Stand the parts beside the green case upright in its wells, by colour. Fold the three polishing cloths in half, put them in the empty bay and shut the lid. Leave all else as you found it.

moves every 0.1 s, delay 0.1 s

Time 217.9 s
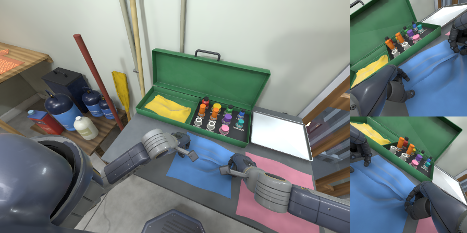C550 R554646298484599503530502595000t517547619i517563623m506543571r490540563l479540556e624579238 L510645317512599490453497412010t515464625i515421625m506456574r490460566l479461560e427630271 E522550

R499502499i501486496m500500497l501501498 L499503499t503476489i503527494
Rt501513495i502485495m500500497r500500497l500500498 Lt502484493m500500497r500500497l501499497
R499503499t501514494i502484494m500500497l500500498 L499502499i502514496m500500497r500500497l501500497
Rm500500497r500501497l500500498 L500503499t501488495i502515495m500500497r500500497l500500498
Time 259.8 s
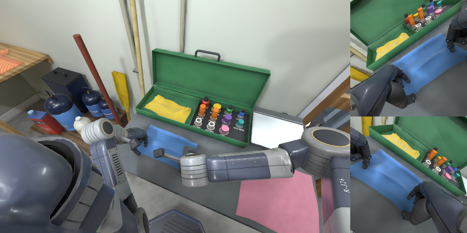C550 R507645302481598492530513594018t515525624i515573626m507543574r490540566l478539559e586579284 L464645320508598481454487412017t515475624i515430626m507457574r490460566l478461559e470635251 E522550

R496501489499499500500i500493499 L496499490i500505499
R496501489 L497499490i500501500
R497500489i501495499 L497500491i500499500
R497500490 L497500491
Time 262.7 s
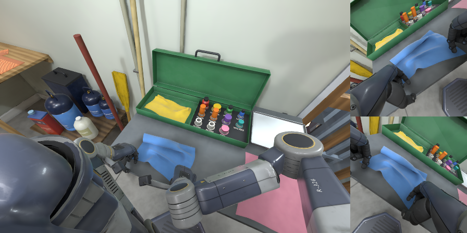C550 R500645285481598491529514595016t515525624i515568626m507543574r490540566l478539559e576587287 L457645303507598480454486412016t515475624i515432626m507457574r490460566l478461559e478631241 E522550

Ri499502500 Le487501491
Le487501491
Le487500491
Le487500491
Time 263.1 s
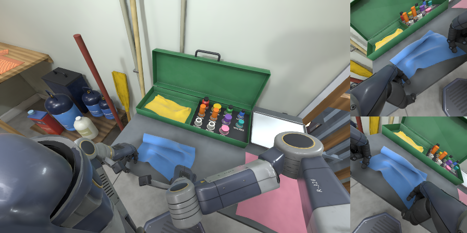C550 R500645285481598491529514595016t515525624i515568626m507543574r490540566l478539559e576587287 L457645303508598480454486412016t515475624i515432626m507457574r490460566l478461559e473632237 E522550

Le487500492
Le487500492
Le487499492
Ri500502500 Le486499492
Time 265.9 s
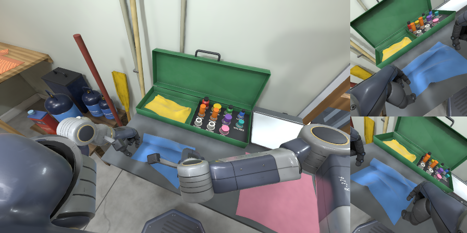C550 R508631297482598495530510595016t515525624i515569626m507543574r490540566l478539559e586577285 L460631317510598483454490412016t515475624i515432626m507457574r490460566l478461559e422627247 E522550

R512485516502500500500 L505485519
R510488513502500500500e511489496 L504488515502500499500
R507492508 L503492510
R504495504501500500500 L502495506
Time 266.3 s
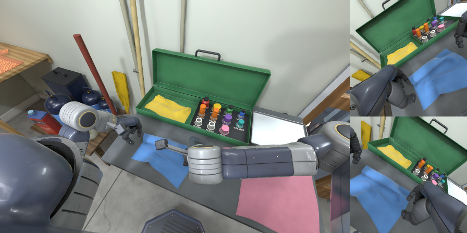C550 R512625303482598497530508595016t515525624i515569626m507543574r490540566l478539559e591572283 L462625324511598486454492412016t515475624i515432626m507457574r490460566l478461559e415624258 E522550

R502498501 L501497502501500500500
hold
hold
hold
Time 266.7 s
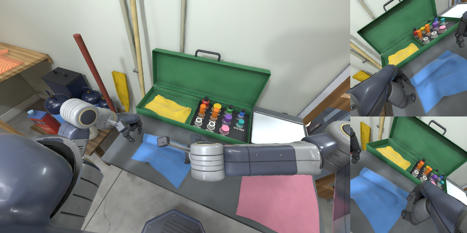C550 R513625304482598498530508595016t515525624i515569626m507543574r490540566l478539559e592572283 L462625325511598487454493412016t515475624i515432626m507457574r490460566l478461559e414623259 E522550

hold
L501501497499500500500
L501503496499500499500
L501504494498499498500
L502505492497499498500
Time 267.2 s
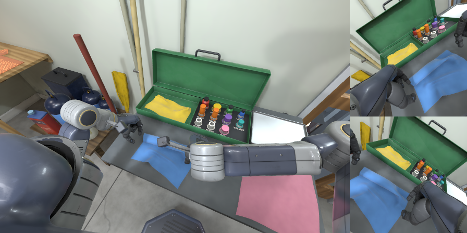C550 R513625304482598498530508595016t515525624i515569626m507543574r490540566l478539559e592572283 L462626324513598485454492411016t515475624i515432626m507457574r490460566l478461559e416624258 E522550

L503507491496499498500e504501492
R500499499 L504508490496499497500e505501490
L505509489495499496500e507503489
L506509488495498496500e509504489
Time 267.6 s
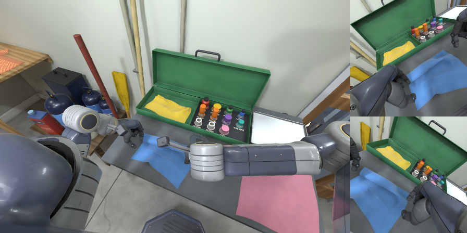C550 R513625304482598498530508595016t515525624i515569626m507543574r490540566l478539559e592572283 L464630320518596478455488411016t515475624i515432626m507457574r490460566l478461559e419626253 E522550

L507509487495498495500e513504488
L509508487494498494500
L512507487494499494500
L514506488495499493500
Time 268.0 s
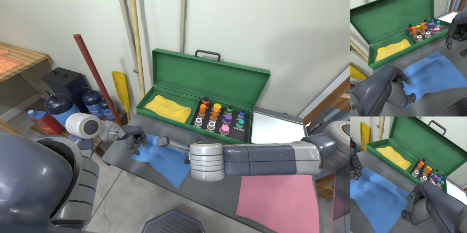C550 R513625304482598498530508595016t515525624i515569626m507543574r490540566l478539559e592572283 L468634314526592471456484411016t515475624i515432626m507457574r490460566l478461559e425628247 E522550

L515505489495498492500e520506488
L517503490496498491500e523507490
L519500492497499491500e524507493
L520497494497499490500e525507496
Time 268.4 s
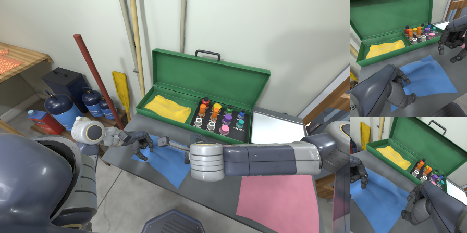C550 R513625304482598498530508595016t515525624i515569626m507543574r490540566l478539559e592572283 L476635310539585466457484411016t515475624i515432626m507457574r490460566l478461559e434631242 E522550

L520495497498499490500e525506498
L520492500500499490500e526506501
L520489503501499490500e526506505
L519486506502500490500e525506509
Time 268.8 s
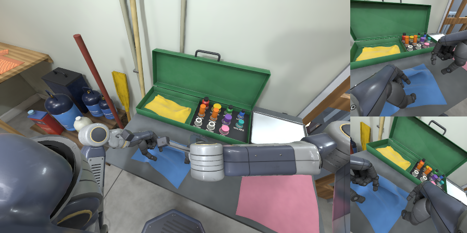C550 R513625304482598498530508595016t515525624i515569626m507543574r490540566l478539559e592572283 L486631311553578466456490411016t515475624i515432626m507457574r490460566l478461559e445634242 E522550

L518483508504500491500e524505512
L515481511505499492500e522505514
L512480513506500493500e519504518
L510478514507500494500e515503520
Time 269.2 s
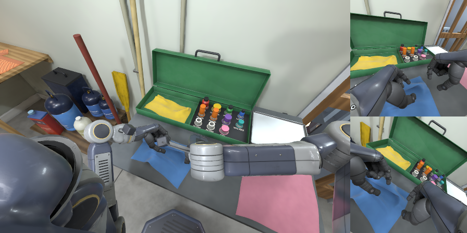C550 R513625304482598498530508595016t515525624i515569626m507543574r490540566l478539559e591572283 L493623316562573471455502411016t515475624i515432626m507457574r490460566l478461559e455636249 E522550

L507477515507500495500
L503478515508500496500
L500478515509500498500e503501523
L497479515509500500500e497500525
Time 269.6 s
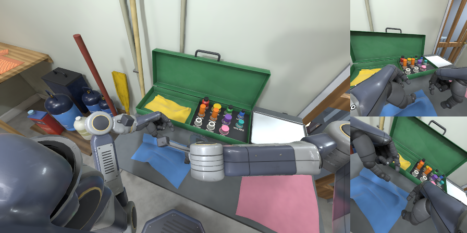C550 R513625304482598498530508595016t515525624i515569626m507543574r490540566l478539559e591572283 L495614323566572479456515412016t515475624i515432626m507457574r490460566l478461559e459636258 E522550

L494478516510500502500e493499527
L492482514509500503500e491498525
L490485512508499504500e488498522
L488487511508499506500e484497520
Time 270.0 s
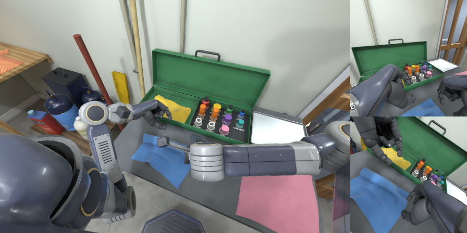C550 R513625304482598498530508595016t515525624i515569626m507543574r490540566l478539559e591572283 L491606331563577490455525414016t515475624i515432626m507457574r490460566l478461559e455636270 E522550

L486490509507499507500e480495518
L484493508505499508500e478495515
L483496506504499509500e477494513
L482498505504499509500e475494509
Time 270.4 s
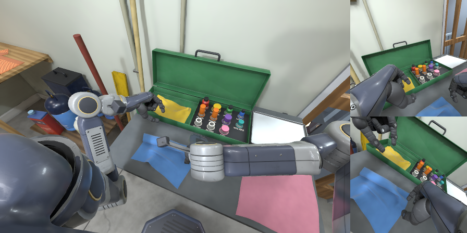C550 R513625304482598498530508595016t515525624i515569626m507543574r490540566l478539559e592572283 L484603335553585497453527416016t515475624i515432626m507457574r490460566l478461559e445633277 E522550

L482500504503499509500e474493506
L481502502501499510500e474492504
L481504500500498510500e475492501
L481506499499498510500e476493499
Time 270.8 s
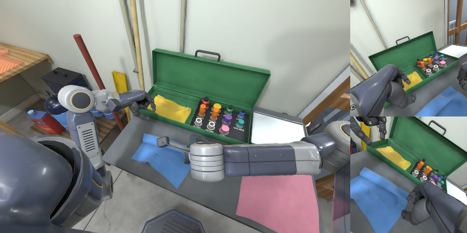C550 R513625304482598498530508595016t515525624i515569626m507543574r490540566l478539559e592572283 L475605337539592500451521416016t515475624i515432626m507457574r490460566l478461559e434630278 E522550

L481507498499498509500e477492497
L482507497498498509500e478492495
L483507496498498508500e479492495
L483508496497498507500e481493494
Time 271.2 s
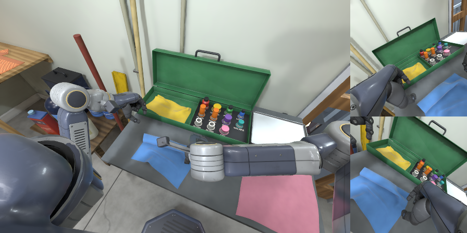C550 R513625304482598498530508595016t515525624i515569626m507543574r490540566l478539559e592572283 L466608336527596499451513413016t515475624i515432626m507457574r490460566l478461559e424627276 E522550

L485508495497499507500e484493493
L486507495497499506500e486493493
L488506495498498505500e488494494
L490505495498499504500e490495495
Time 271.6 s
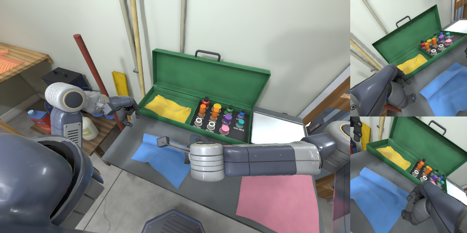C550 R513625304482598498530508595016t515525624i515569626m507543574r490540566l478539559e592572283 L459612334518598495453504412016t515475624i515432626m507457574r490460566l478461559e418624273 E522550

L492504495498499504500e492495496
L494503496498499503500e494496496
L496502497e495497498
L498500498500500501500e497499499
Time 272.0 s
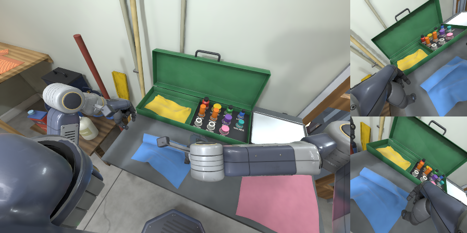C550 R513625304482598498530508595016t515525624i515569626m507543574r490540566l478539559e592572283 L456614333514599493454500411016t515475624i515432626m507457574r490460566l478461559e415623271 E522550

hold
hold
Ri500501500 L501500498
R500501497t500494500i500506500 L502502497t500506500i501494500
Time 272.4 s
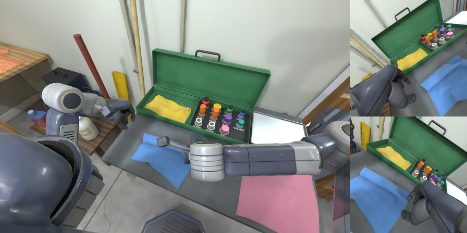C550 R513625304482598498530508595016t515525624i515569626m507543574r490540566l478539559e592572283 L456614333514599493454500411016t515475624i515432626m507457574r490460566l478461559e415623270 E522550

R498502496501500499500 L502504495
R496504494 L504507492i500495500
R494506492501500500500 L506511489
R492509489502500500500 L508516486
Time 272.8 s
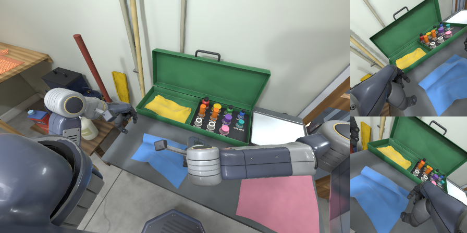C550 R511627302483599499530506595025t515519624i515574626m507543574r490540566l478539559e589574284 L457618330514599493454500411024t515481624i515426626m507457574r490460566l478461559e420626266 E522550

R491511487503500499500 L510520484
R490512487503500499500 L511521483e551521478
R490513487503500499500 L511521483e569520482
R492514489 L510521484e581513485
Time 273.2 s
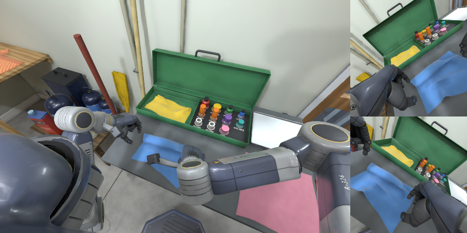C550 R506633297485599503530502595025t515519624i515574626m507543574r490540566l478539559e582578287 L462627323514599493454500411025t515481624i515426626m507457574r490460566l478461559e444635257 E522550

R494515492501500500500 L509522486e581503486
R496517494501500500500 L507525489e567495485
R498517496 L503526493e547492484
R499515498 L501524496e527492485
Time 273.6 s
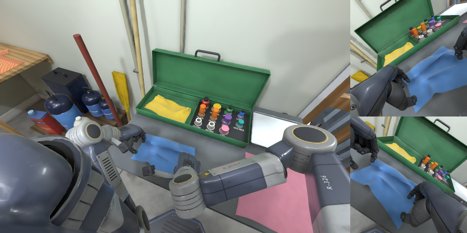C550 R504640295485599504530501595025t515519624i515574626m507543574r490540566l478539559e578582287 L464638319514599493454500411025t515481624i515426626m507457574r490460566l478461559e473634250 E522550

R499512499 L500519498e514495488
R499508499 L500512499e506497492
R500505499 L500506499e501498495
L500503499
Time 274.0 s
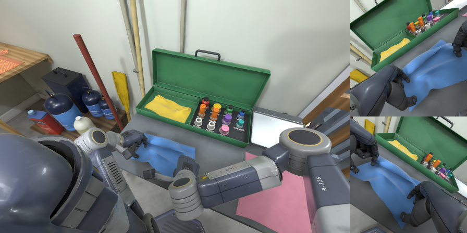C550 R504644295485599504530501595025t515519624i515574626m507543574r490540566l478539559e578584287 L464644319514599492454500411025t515481624i515426626m507457574r490460566l478461559e477632246 E522550

hold
L500499499
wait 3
R500500499 L500500499
R500501499 L500501499
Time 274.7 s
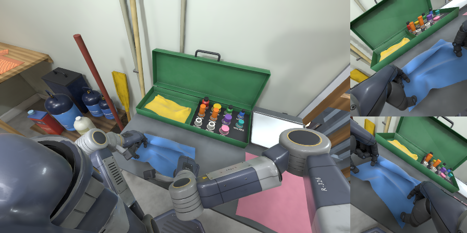C550 R504645295485599504530501595025t515519624i515574626m507543574r490540566l478539559e578584287 L464645319513599492454500411025t515481624i515426626m507457574r490460566l478461559e478632246 E522550

R500502499 L501502499
R500502499 L501502499
R500502499 L500502499
hold
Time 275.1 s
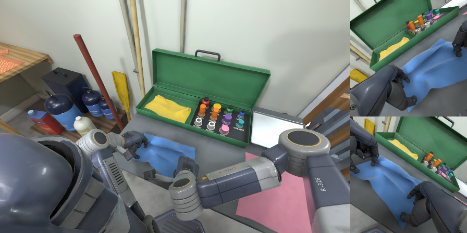C550 R504646295485599504530500595025t515519624i515574626m507543574r490540566l478539559e578584287 L464646319514599492454500411025t515481624i515426626m507457574r490460566l478461559e478632245 E522550

R499501499 L500502499
hold
R499502499
L500502499
hold
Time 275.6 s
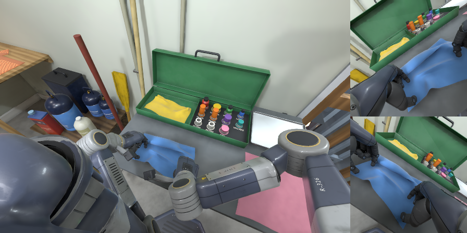C550 R504646295485599505530500595025t515519624i515574625m507543574r490540566l478539559e577584287 L464646319513599493454500411025t515481624i515426625m507457574r490460566l478461559e479632245 E522550

Li500500499
hold
Lt499500500
hold
Rt501501500 Lt500499500i500499500
Lt500494499i500504500m500500499r500499499l501500499
Lt501491499i501507500m500500497r500500497l501500497
hold
Rt500505500i500495500 Lt501485498i502513498m500500497r500500497
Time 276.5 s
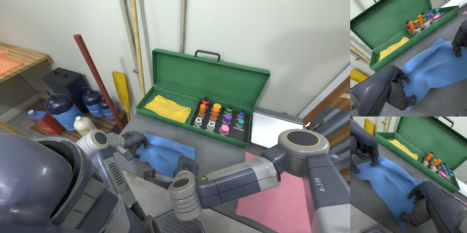C550 R504646295485599505530500595025t515519624i515574625m507543574r490540566l478539559e577584287 L464646319513599493454500411018t516476624i515429625m507457572r490460563l479460557e478632246 E522550

L500502499t501478494i502521494m500500497r500500497l500500498
Ri500494500 Lt502477493i503522493m500500497l500500498
Rt500505500i500493500 Lt501481494i502516495m500500497r500500497l501499498
R500503498 Lt501488496m500500497r500499497l501499498
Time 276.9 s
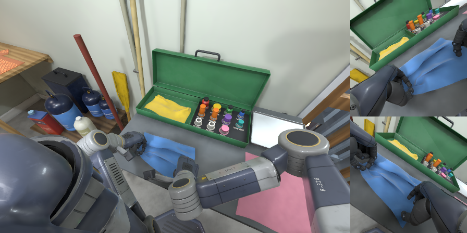C550 R504646296485599505531500595020t515523624i514573626m507543574r490540566l478539559e577584287 L464646319513599492454500411000t517460621i518445621m507457568r490460560l479460555e479632245 E522550

Rt500504500i501497499 L500501499t501487495i501512496m500500497l500499498
Rt500505500 L500502499t501485495i502513495m500500497r500499498l500500498
R499502497 Lt501484494i502514494r500499498l500500498
Rt500505500i500499500 Li503515494m500499498l500499498
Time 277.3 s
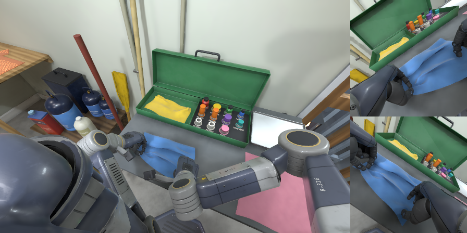C550 R504646295485599505530500595014t516528625i515571625m507543574r490540566l478539559e577584287 L465646319514599493454500411000t516460621i517445622m507457564r490459557l479459552e479632245 E522550

R500503500t500504500i500501500 Lt502483494i503516494r500499499
R500503500t500505500 Lm500499499r499499499
Lt501483493i502517493r499499499
Rt500506499 Lt501481492i502518492r499498499
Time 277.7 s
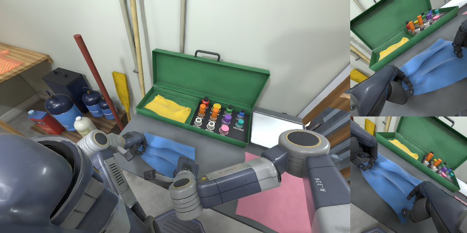C550 R504646295484599504530501595013t516530625i515571625m507543574r490540566l478539559e578584287 L465646319513599493454500411000t517460622i519445623m507455563r490458556l478458551e479632246 E522550

Rt500507499
Rt500506499i500497500 Lr500499500
R500502501t501515495i501487497m500500498r500501498l501500499
Rt502525491i503478494m500500497r500500497l501500497
